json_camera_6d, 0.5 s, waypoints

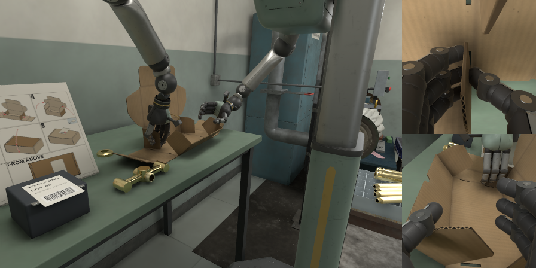R 35 -75 1103, -57 34 -75, -78 -50 36, 57, tips 0 -38 145, 23 37 146, 0 37 147, -23 37 146. L -180 28 962, -26 87 42, -55 22 -81, 0, tips 0 6 143, 23 -12 148, 0 -8 146, -23 -5 145. Base. Camera 336, 2 -96 -28
{"right": {"position": [0.035, -0.075, 1.103], "rotation": [0.251, -0.792, -0.556, -0.783, -0.504, 0.364], "gripper": 0.057, "thumb": [0.000, -0.038, 0.145], "index": [0.023, 0.037, 0.146], "middle": [0.000, 0.037, 0.147], "ring": [-0.023, 0.037, 0.146]}, "left": {"position": [-0.180, 0.028, 0.962], "rotation": [0.797, 0.433, -0.421, -0.547, 0.224, -0.806], "gripper": 0.000, "thumb": [0.000, 0.006, 0.143], "index": [0.023, -0.012, 0.148], "middle": [0.000, -0.008, 0.146], "ring": [-0.023, -0.005, 0.145]}, "base": [0.000, 0.000, 0.000]}

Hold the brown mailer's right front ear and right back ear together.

{"right": {"position": [-0.004, -0.083, 1.123], "rotation": [0.248, -0.791, -0.560, -0.785, -0.502, 0.363], "gripper": 0.059, "thumb": [0.000, -0.039, 0.145], "index": [0.023, 0.038, 0.146], "middle": [0.000, 0.036, 0.147], "ring": [-0.023, 0.037, 0.146]}, "left": {"position": [-0.182, 0.035, 0.963], "rotation": [0.799, 0.422, -0.428, -0.548, 0.220, -0.807], "gripper": 0.000, "thumb": [0.000, -0.015, 0.130], "index": [0.023, 0.005, 0.140], "middle": [0.000, 0.006, 0.140], "ring": [-0.023, 0.008, 0.140]}, "base": [0.000, 0.000, 0.000]}
